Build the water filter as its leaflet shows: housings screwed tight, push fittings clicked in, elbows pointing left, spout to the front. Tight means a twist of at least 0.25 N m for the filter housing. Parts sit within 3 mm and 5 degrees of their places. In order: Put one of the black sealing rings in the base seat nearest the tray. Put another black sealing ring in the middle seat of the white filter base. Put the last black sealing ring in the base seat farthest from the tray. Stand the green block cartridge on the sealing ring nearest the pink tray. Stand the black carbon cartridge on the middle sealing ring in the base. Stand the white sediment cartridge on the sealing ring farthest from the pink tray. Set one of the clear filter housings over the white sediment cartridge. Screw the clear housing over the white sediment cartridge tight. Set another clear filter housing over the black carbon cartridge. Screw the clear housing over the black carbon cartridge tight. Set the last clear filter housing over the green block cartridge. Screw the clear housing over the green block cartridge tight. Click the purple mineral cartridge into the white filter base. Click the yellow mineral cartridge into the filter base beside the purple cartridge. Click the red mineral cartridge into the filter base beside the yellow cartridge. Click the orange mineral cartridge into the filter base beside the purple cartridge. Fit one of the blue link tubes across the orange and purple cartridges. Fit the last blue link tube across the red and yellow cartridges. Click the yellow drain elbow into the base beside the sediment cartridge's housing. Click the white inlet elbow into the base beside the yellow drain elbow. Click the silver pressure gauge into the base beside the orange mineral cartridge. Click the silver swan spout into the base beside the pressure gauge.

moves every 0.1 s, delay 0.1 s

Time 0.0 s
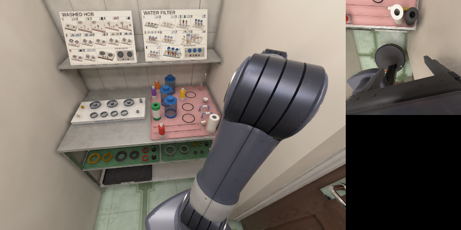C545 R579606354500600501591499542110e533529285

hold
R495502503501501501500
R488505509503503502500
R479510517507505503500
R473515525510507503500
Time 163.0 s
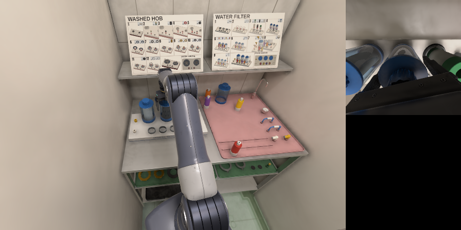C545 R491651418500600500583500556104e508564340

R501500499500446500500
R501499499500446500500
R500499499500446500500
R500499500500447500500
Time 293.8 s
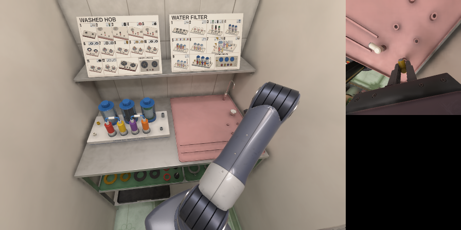C545 R619670372501600501557499582017e571562322

hold
R491493502500499500500
R482486504500498500500
R471479506500497499500
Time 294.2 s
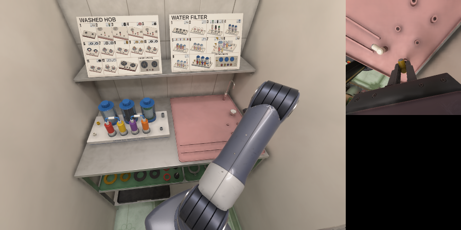C545 R616668373500600501556499583017e570562321

R462476506500496500500
R456475506500496500500
R454477505499496500500
R451479503500495501500
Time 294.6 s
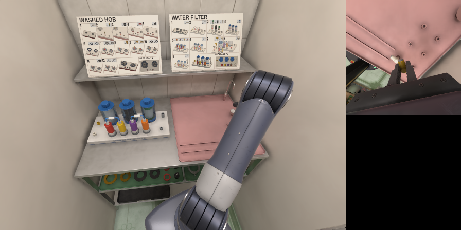C545 R599658376501600501551499586017e560553319

R451482502500495501500
R450484501500495501500
R450486501500495501500
R449487500500495501500
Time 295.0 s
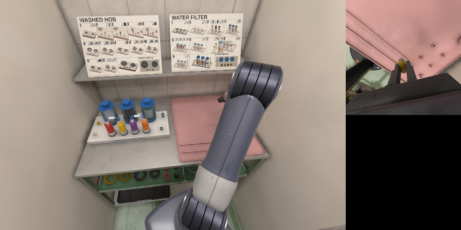C545 R575650377501600501543499590017e545543315

R448488499500496501500
R448489499500496501500
R449489499500496501500
R448489499500495501500
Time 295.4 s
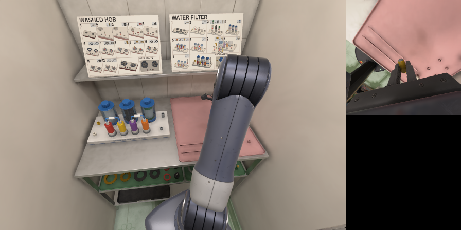C545 R555646377500600501538499592017e537539311

R448490499501495501500
R449490499501496501500
R449489499500496501500
R449489499500495501500
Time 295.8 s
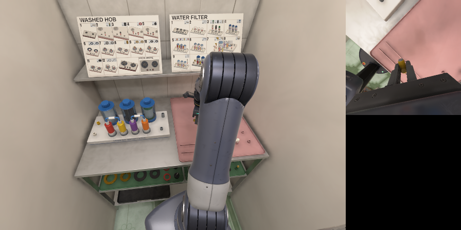C545 R529641377499600502531499595017e525535306

R450489499500495502500
R449488499500496502500
R450489500500496501500
R450489500500495501500
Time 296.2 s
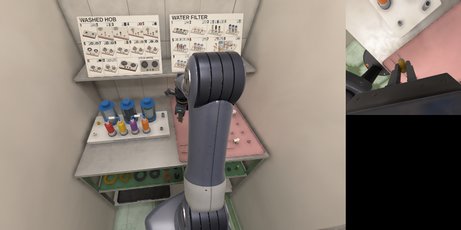C545 R510636377498600501525499597017e520534304

R450489500500495501500
R449489499500496501500
R449489499500496501500
R450489499500495501500
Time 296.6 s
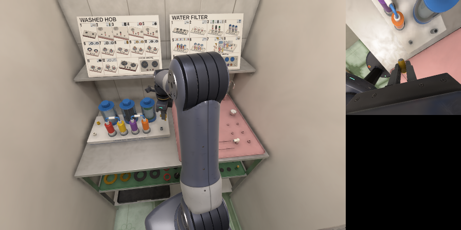C545 R484631377497600501518499598017e511535305

R452490499500495502500
R458491500500496502500
R467492500500497501500
R477495499
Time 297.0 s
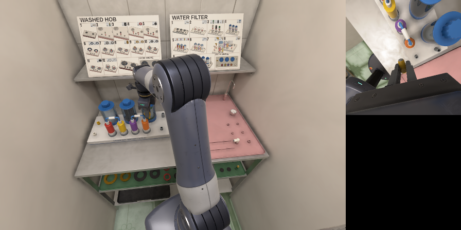C545 R467627377496600501512500599017e505537306

R485496499
R493498500
R498499499500499501500
hold
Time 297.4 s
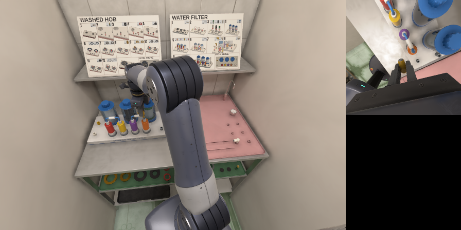C545 R461626377495600501511500599017e502538307

hold
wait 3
R502500500
R503500500
hold
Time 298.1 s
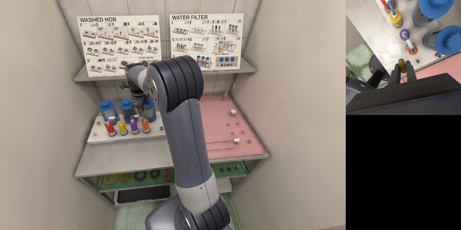C545 R462626377495600501510500599017e502538307

hold
hold
B501503500
B504513500
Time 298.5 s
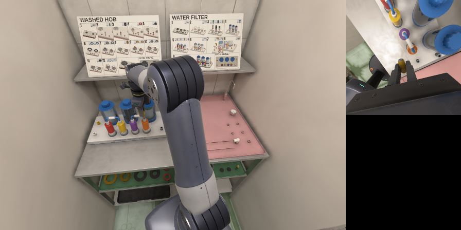C545 R462626377495600501510500599017e502538307

B509526500
R497500499501500499500 B513538500
B516547500
B518553500
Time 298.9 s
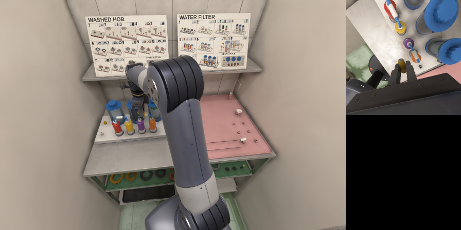C545 R462626377495600502510499599017e502538307

B519555499
B519555499
B517550500
B515542500
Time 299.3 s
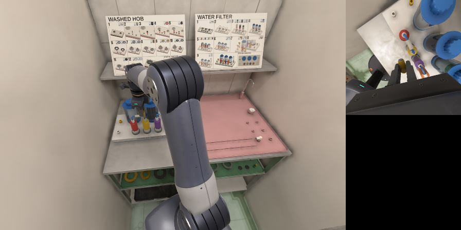C545 R462626377496600502510499599017e505538307

B511531500
R503499500 B506519500
hold
hold
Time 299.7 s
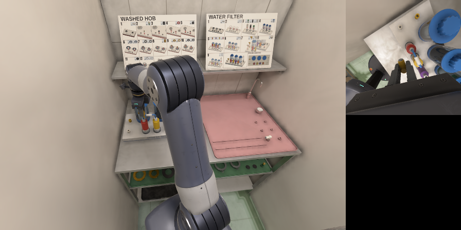C545 R463626377496600502510499599017e503538307

hold
hold
hold
hold
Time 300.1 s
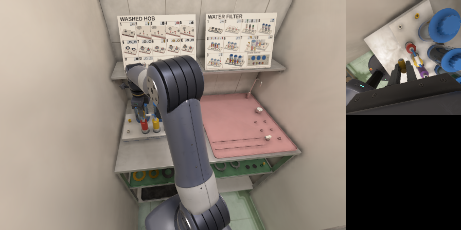C545 R462626377495600502510499599017e502538307

R491503502500499501500
R480508505500498501500
R471515510500496501500
R465520516500495502500
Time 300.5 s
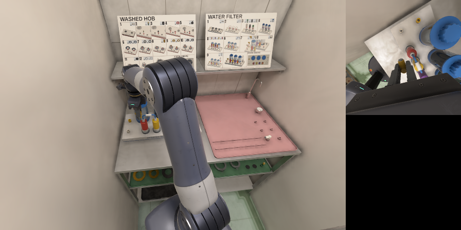C545 R456629379495600501508499600017e500540309

R464524521500495501500
R466527526500495501500
R470529529501495501500
R473530531501495501500
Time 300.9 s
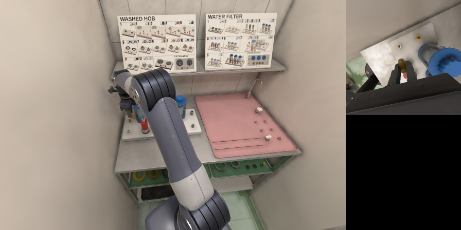C545 R439642391493600500499500600017e487556324

R477529533501496501500
R481529534500497501500
R486527528500498500500
R490525519501498500500
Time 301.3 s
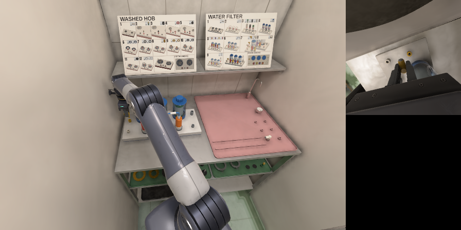C545 R431653403493600499494500600017e480571333

R495519510501499500500
R499513504
R500506501
R501502500
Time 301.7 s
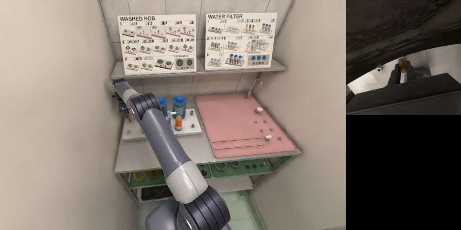C545 R428661407494600500493500600017e477582338

hold
hold
hold
R501502499
R501505500
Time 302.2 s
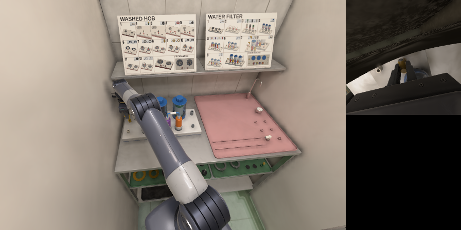C545 R428662407494600500493499600017e477583339

R501506500500501501500
R501505499
hold
R501500500
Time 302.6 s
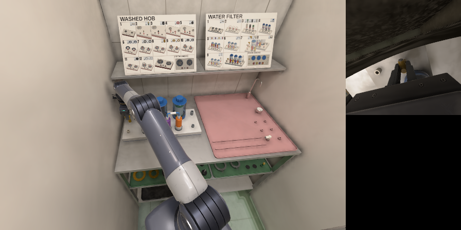C545 R428664407493600500494499600017e477584339

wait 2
R501499499
hold
R501500499
R501504499
R501507499
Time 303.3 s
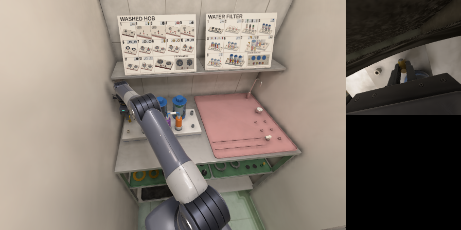C545 R428665408493600500494499600017e477584339

R501508500
R501507500
R501504499
hold
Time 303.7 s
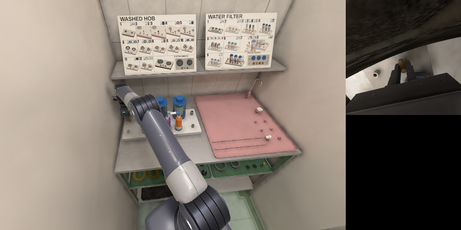C545 R428668408493600500494499600017e477585340

R501499499
R501496499
R501495499
hold
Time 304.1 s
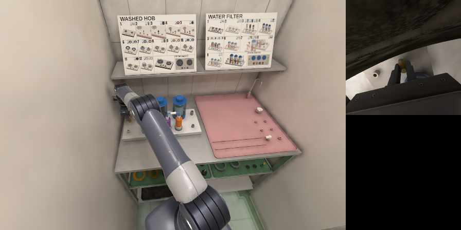C545 R428668407493600500494499600017e477585339

hold
R501495499500500500517
hold
hold
hold
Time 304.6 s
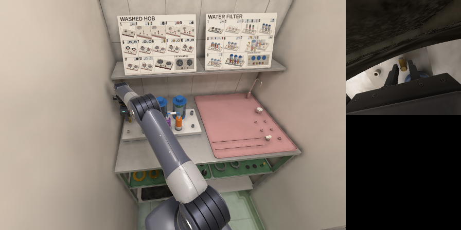C545 R428666408493600500494499600032e477584339

hold
hold
hold
hold
R502491500500500500506
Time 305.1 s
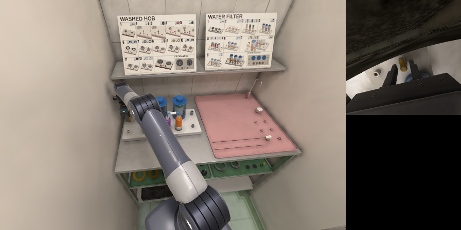C545 R428667407493600500494499600034e477585339

R502482500
R503475500
R503471499
R505465494
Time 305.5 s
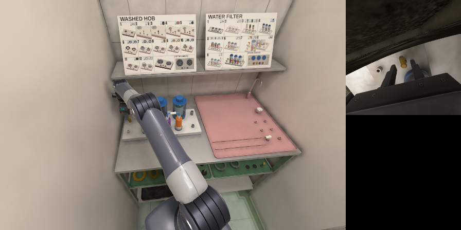C545 R429659408493600500494499600040e478580338

R507462488500499501500
R512462477500498502500
R519464468500498502500
R526466463500498502500
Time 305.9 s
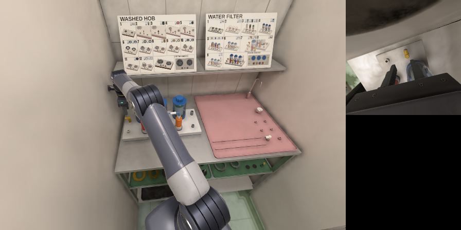C545 R433643400491600500492499600040e484562329

R532471466499498502500
R540476472499498502500
R546481478
R552485485
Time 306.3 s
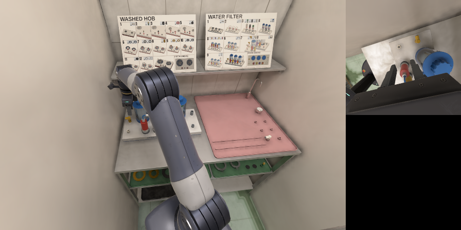C545 R447631387488599500490499599040e496545316

R554489490500499499500
R555493495
R556495497499500498500
R556497498
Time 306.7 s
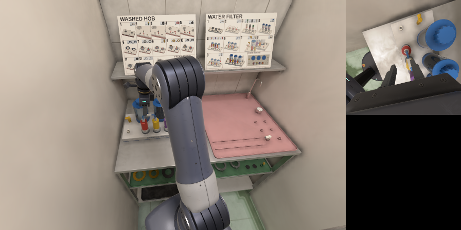C545 R471627383488599500489498599040e508538309

R556499498500500498500
R556501498
R556503497
R556505497500501499500
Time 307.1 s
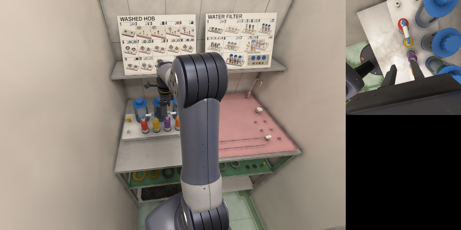C545 R492627382490600500489499599040e514536307

R554506497500501498500
R555507497
R555508497
R555508497500500499500
